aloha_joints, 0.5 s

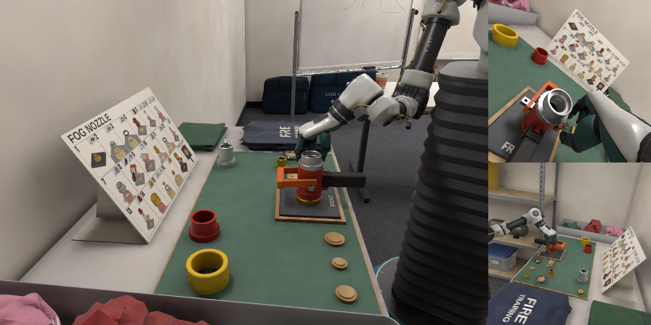R joints 13 6 91 -29 -82 57, 479 -367 115, 3 -7 -100, 51 -86 7, 15, tips 15 26 125, 15 68 125, 7 44 72, -10 40 65, -22 39 59. Torso joints 447. Base. Camera 1227 -14 490, -72 -55 -42, -60 80 -2
[0.227, 0.105, 1.586, -0.510, -1.427, 1.001, 0.16, 0.015, 0.026, 0.125, 0.015, 0.068, 0.125, 0.007, 0.044, 0.072, -0.010, 0.040, 0.065, -0.022, 0.039, 0.059, 0.447, 0.000, 0.000, 0.000]

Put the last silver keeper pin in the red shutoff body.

[0.213, 0.160, 1.612, -0.496, -1.484, 0.834, 0.11, 0.015, 0.028, 0.125, 0.015, 0.067, 0.125, 0.006, 0.044, 0.075, -0.010, 0.040, 0.067, -0.021, 0.039, 0.059, 0.447, 0.000, 0.000, 0.000]
